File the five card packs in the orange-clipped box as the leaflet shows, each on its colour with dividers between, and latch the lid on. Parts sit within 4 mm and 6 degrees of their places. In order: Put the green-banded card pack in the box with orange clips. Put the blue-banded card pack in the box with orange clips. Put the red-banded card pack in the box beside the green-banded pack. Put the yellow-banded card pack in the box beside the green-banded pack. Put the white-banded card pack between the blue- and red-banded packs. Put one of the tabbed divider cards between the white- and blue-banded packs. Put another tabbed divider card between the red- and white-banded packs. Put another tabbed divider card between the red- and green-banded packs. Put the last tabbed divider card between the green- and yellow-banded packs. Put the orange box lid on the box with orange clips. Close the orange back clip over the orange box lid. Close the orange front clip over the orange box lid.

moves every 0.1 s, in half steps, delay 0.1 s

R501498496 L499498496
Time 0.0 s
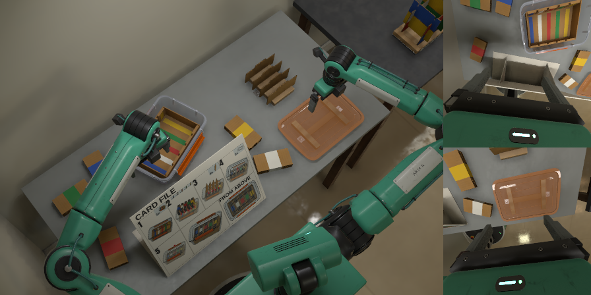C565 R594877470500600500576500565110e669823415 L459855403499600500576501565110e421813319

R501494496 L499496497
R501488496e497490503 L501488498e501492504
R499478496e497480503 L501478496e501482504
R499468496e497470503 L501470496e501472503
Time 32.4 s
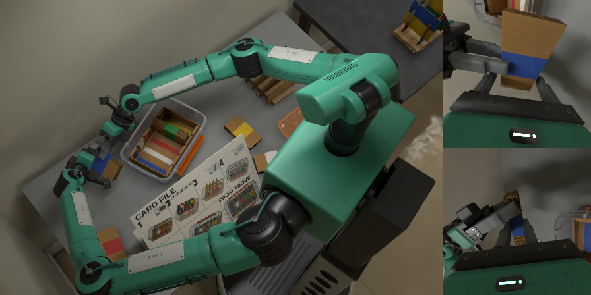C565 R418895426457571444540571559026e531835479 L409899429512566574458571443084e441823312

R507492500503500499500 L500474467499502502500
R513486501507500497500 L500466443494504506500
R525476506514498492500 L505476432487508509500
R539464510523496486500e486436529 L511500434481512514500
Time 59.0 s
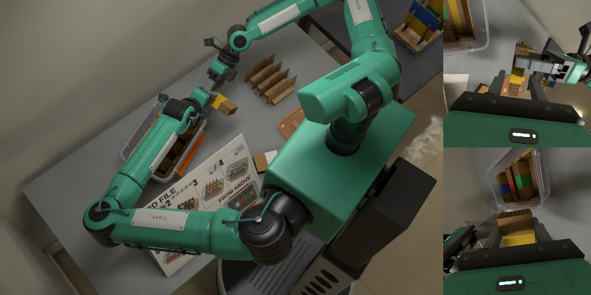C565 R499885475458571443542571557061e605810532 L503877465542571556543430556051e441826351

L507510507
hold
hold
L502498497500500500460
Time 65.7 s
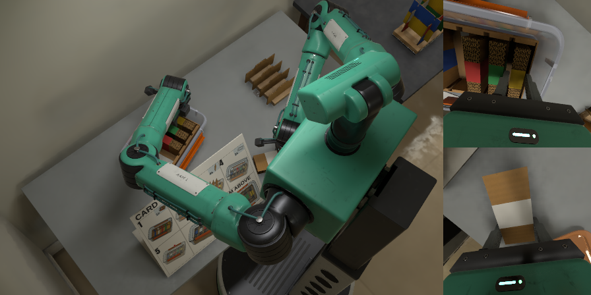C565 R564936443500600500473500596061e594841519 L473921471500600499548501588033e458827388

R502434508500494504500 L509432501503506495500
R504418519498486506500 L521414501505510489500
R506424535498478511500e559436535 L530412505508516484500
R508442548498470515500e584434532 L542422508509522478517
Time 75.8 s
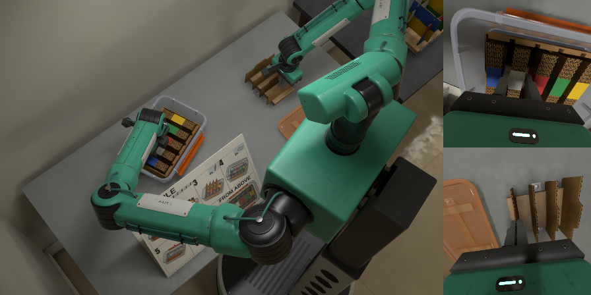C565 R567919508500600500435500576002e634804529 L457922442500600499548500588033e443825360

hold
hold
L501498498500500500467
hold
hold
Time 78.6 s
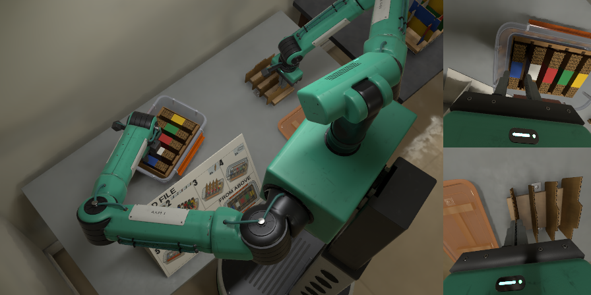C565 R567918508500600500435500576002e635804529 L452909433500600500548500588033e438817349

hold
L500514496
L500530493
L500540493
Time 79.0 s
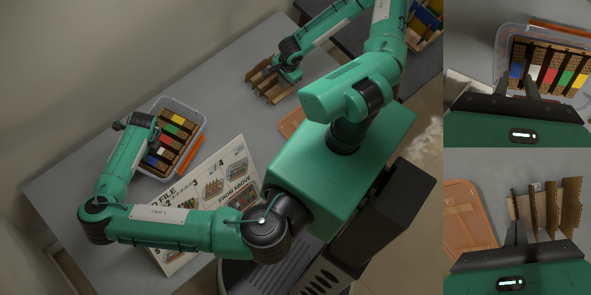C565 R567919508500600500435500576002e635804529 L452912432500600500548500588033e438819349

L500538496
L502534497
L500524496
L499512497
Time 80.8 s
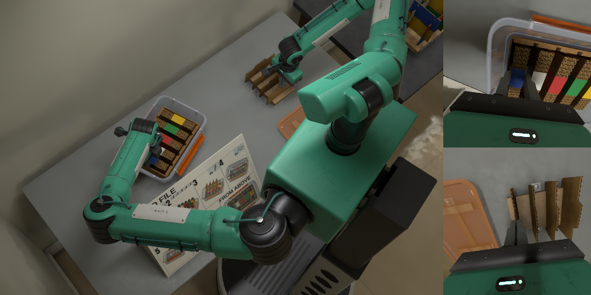C565 R567919508500600500435500576002e635804529 L452920433500600499548501588036e440823351

hold
hold
hold
R501482498 L499482497
R499462497 L495462497
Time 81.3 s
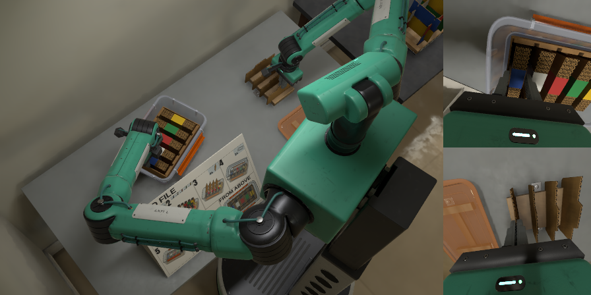C565 R567918508500600500435500576002e635804529 L452921433500600499547501588033e440823351

R489438491500504500500 L472442485
R474422481502508501500 L447434471e481454462
R448428467502516501500 L425434462e481450455
R426446453501524498500 L414438457500502500540
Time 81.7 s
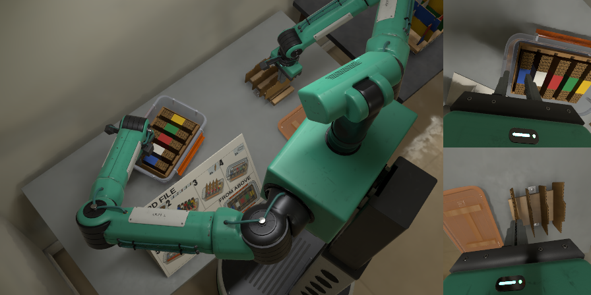C565 R563905506499600500438499579002e638800529 L444908429500600500547501588033e437817346

R414462445499528497500 L410442455500500500540
R412466444498528499500e397506517 L409442457500500500540
R413470443499528502500 L415442458500500500540
R412472444499528502500 L421444460500500500533
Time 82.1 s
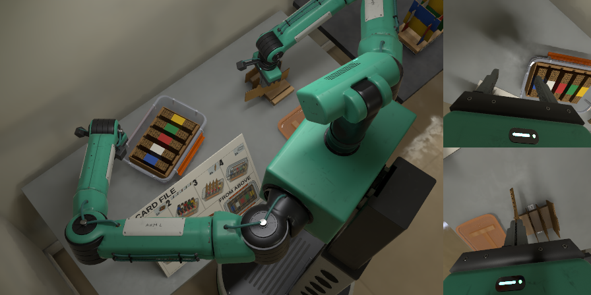C565 R544897495500600500455500589002e621801532 L425896420500600500548500588088e435808335

R413478443500528500500 L440458467
R410482443500528500500e387510495 L459472479
R410484443500528500500 L481486488
R409486445499526502500
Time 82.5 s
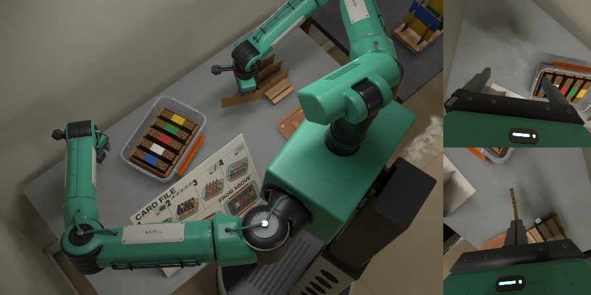C565 R525893483500600500475500597002e599804533 L414888415500600500548500588110e434803329

R412488444499526502500
R410490443499528502500 L503498499
R410492443500528500500e398512464
R409494442500528500500
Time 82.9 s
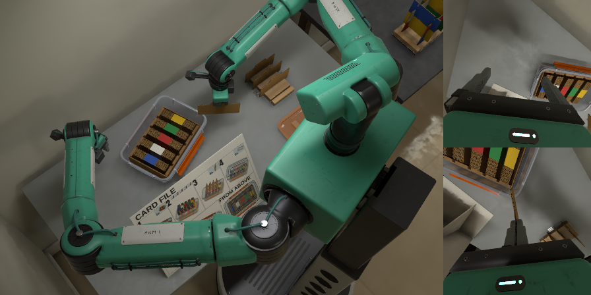C565 R505891471500600500495500600002e577807528 L413888414500600500548500588110e434803328

R410494443500528500500
R412496444499528502500
R410500443499528502500
R409504445501528503500e415516437
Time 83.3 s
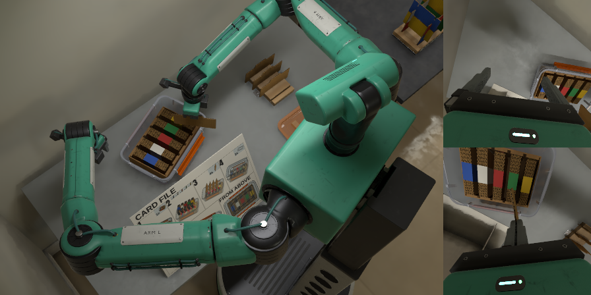C565 R486890459500600500516500599002e557810518 L413888414500600500548500588110e434803328

R411510446502528501500e418516432
R412514444500528500500e424522426
R415520447499526502500e430526423
R421520453501524503500e442520428
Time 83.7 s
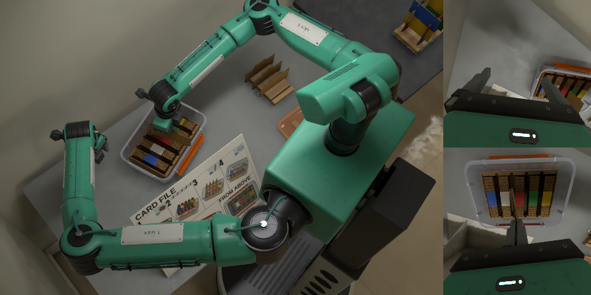C565 R464893446500600500538500592002e537815499 L413888414500600500548500588110e434803328

R440516464501520503500
R463508476499512502500
R485502490499506502500
hold
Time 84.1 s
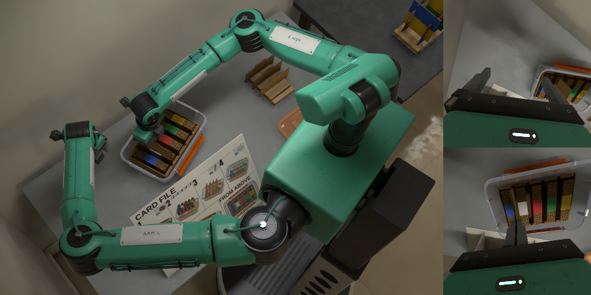C565 R454896440500600500547500588002e530818491 L413888414500600500548500588110e434803328

hold
hold
hold
hold
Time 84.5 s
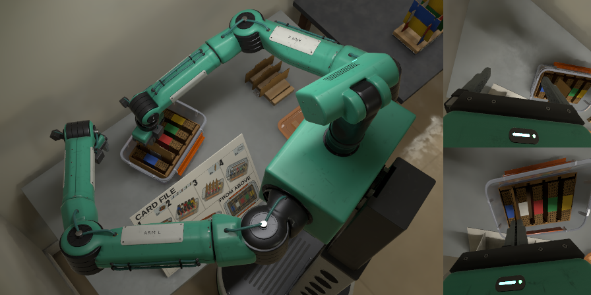C565 R454896441499600500548500588002e530818490 L413888414500600500548500588110e434803328

R503498502 L504498500
R504498505 L505498503
hold
hold
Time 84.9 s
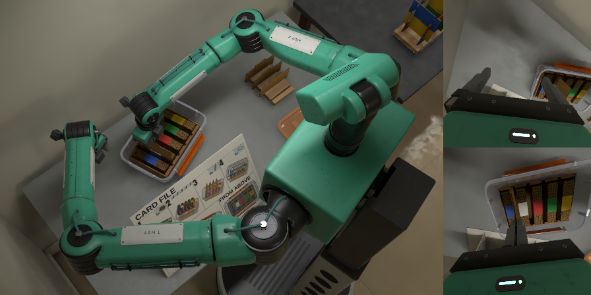C565 R454896441499600500548500588002e530818490 L413888415500600500548500588110e434803328

hold
R504514498502500501500
R503530495503502499500
R503540495503502499500
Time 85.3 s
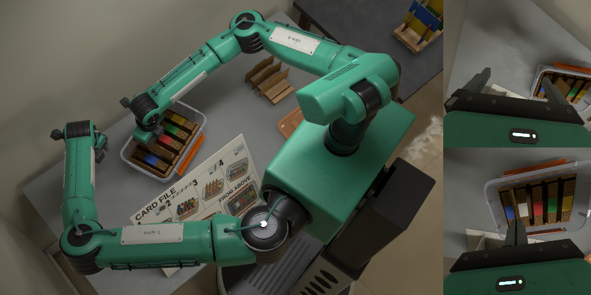C565 R454898441499600501548500588002e530818490 L413888415500600500548500588110e434803329

R504542498
R504534500
R503526502
R503526499
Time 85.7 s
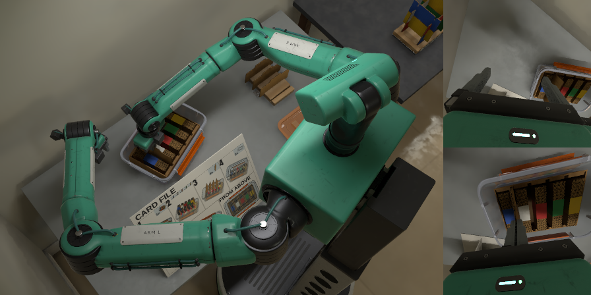C565 R454907440499600502548499588002e530824487 L413888415500600500548500588110e434803329

R503532499e496514483
R503540499
R503542499
R504534500
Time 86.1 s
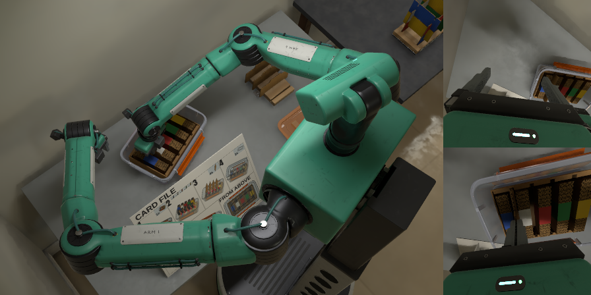C565 R454915440500600502548498588002e530828484 L413888415500600500548500588110e434803329

R502518501499500502518
R503508499
hold
hold
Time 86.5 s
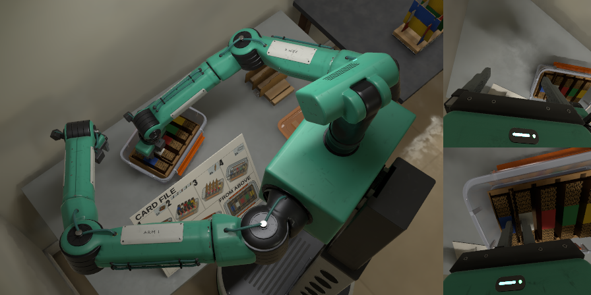C565 R454918440499600502548499588020e530830483 L413888415500600500548500588110e434803329

hold
hold
R503482502
R508466505500498500500
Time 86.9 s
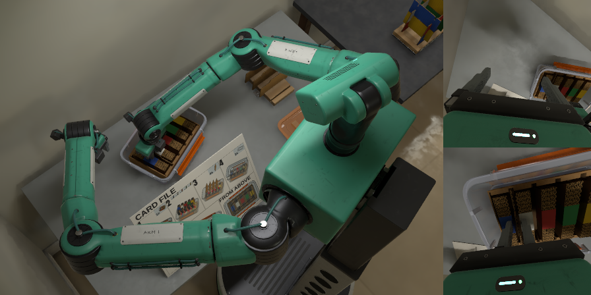C565 R454917440499600502548499588020e530829483 L413888415500600500548500588110e434803329

R529460521500490500500
R558464539500482500500e533474564
R579476555500476500500e550472579
R589488561500472500500e560478578
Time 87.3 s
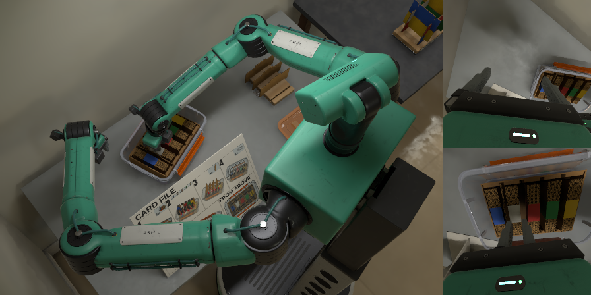C565 R462910446499600502540499592020e534825492 L413889415500600500548500588110e434803329

R592496560500470500500e566484572
R592496560500470500500e570484568
R591496562500470500500e571480564
R593496563501470498500
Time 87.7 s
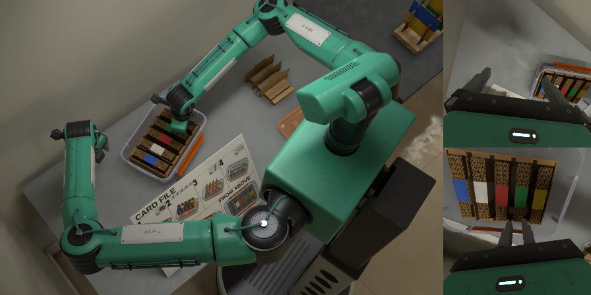C565 R483909461498600502517499599020e552819512 L413888415500600500548500588110e434803329

R591498562499472497500
R591498562498472499500
R593496563500470500500
R591496562500470500500e583472541
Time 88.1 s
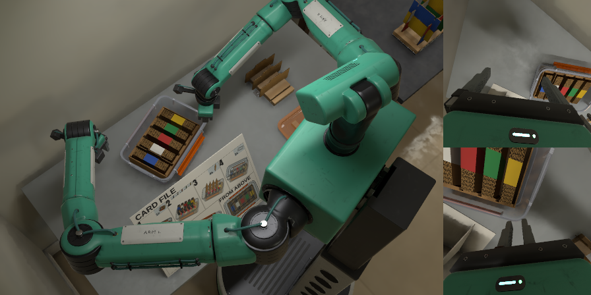C565 R502909474499600501495499600020e571815523 L414888415500600500548500588110e434803329

R591496562501470498500e584470536
R589496561501470498500e587472531
R590496559500472500500e590472526
R591496562500472500500
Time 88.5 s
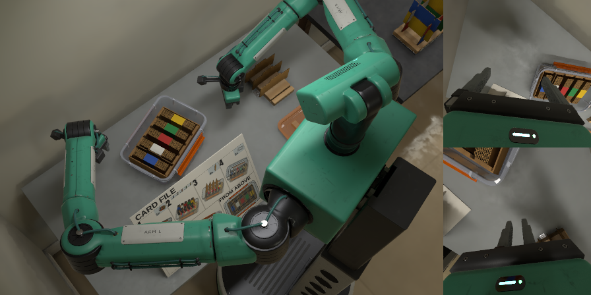C565 R519909485499600501476499597020e585811529 L414888415500600500548500588110e434803329

R589498561500472500500
R589496561500470500500
R589496561501470498500
R589496561501470498500e593472499
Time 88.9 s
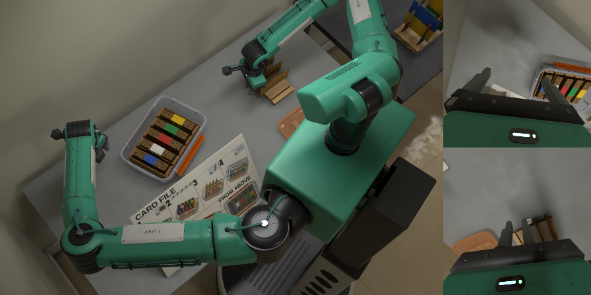C565 R540908500499600500453499588020e612804533 L414888415500600500548500588110e434803329

R589498558501472498500e587476493
R581496556500474500500e583480489
R561496541500480500500e566484490
R540498527500486500500e538488493
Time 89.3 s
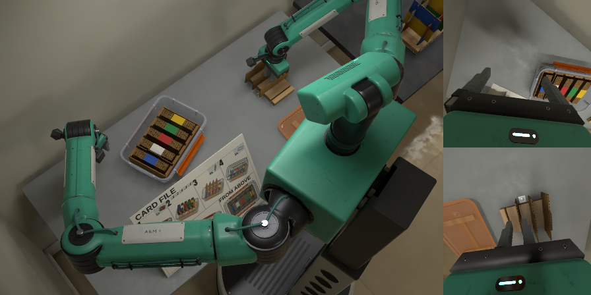C565 R557908512499600500438500578020e630799531 L414888415500600500548500588110e434803329

R520498513e514496497
hold
hold
hold
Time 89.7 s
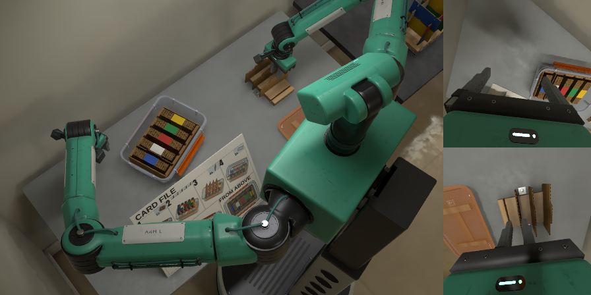C565 R560908514500600500435500576020e633798530 L414888415500600500548500588110e434804329

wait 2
R500498496
hold
R499498497
hold
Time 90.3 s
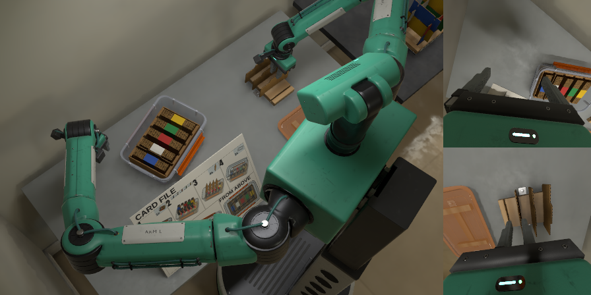C565 R559908513500600500435500576020e633798530 L414888415500600500548500588110e434803329

hold
hold
R503510502
R505520508
R505534510500498500500e490520501
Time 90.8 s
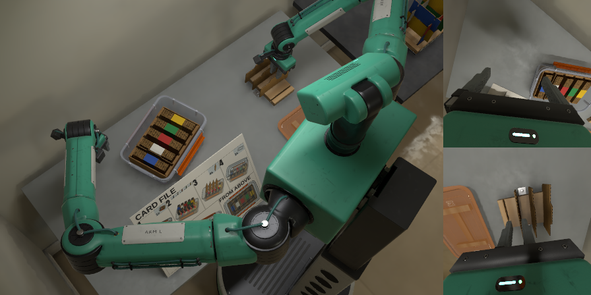C565 R560909514500600500435500576020e633798530 L414888415500600500548500588110e434803329

R505542510e488528500
R506538506e488524500
R502528501
R499514497
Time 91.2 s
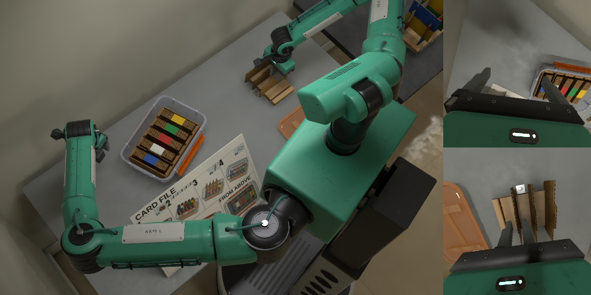C565 R560918516500600500435500576020e630804530 L414888415500600500548500588110e434803329

hold
hold
R502498497500500500480
hold
hold
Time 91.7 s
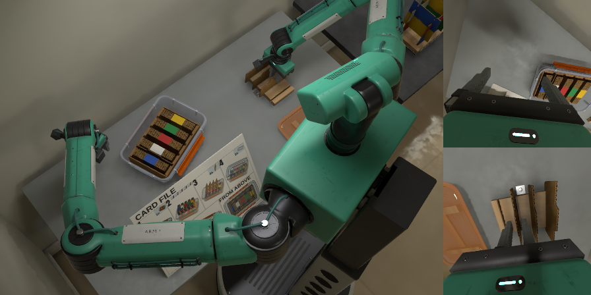C565 R560919516500600500435500576007e630804530 L414888415500600500548500588110e434803329

R501498498
hold
hold
R501482498
R498466496502502501500
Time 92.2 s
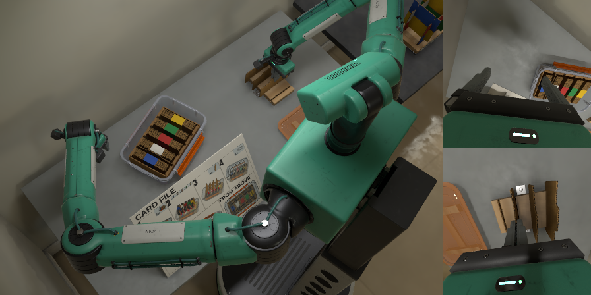C565 R560918516500600500435500576002e631803530 L414888415500600500548500588110e434803329

R479450484502508501500
R455440469500516500500
R435442457498524499500
R423452449498528499500
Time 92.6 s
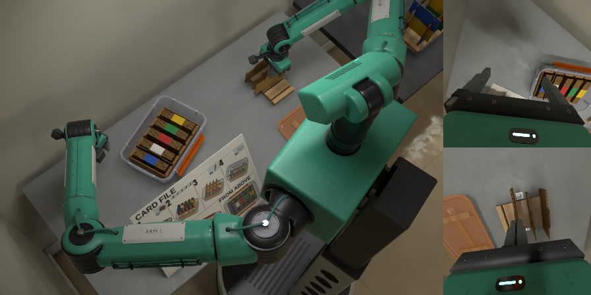C565 R552906510500600500443500582002e628802531 L414888415500600500548500588110e434803329

R419460444500528500500e416498513
R418464443500528500500
R419468441500530500500
R419472442500530500500
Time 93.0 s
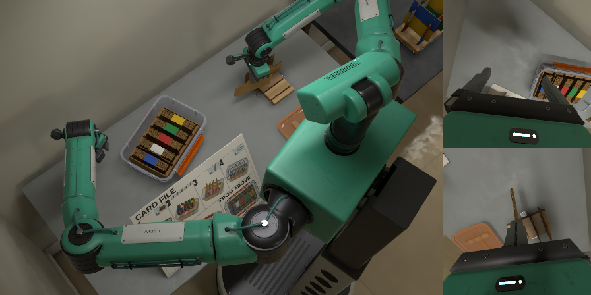C565 R534899499500600500462500593002e610802533 L414888415500600500548500588110e434803329

R416476442500530500500
R413478443500530500500e398510490
R414480441499530502500e395506483
R414482441499528502500e402512479
